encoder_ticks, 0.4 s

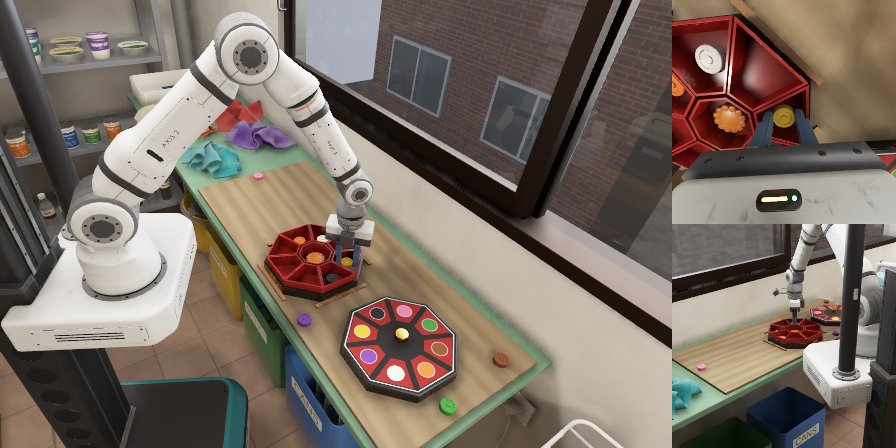R joints -12 39 110 0 30 -60, 552 106 871, 0 0 -100, 95 -31 0, 31. Torso joints 538. Base. Camera 397 -691 1601, 12 79 -61, 99 -10 6
1911,2494,3303,2051,2393,1363,31,538,0,0,2048

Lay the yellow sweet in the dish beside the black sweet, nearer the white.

1911,2506,3302,2051,2381,1363,30,538,0,0,2048
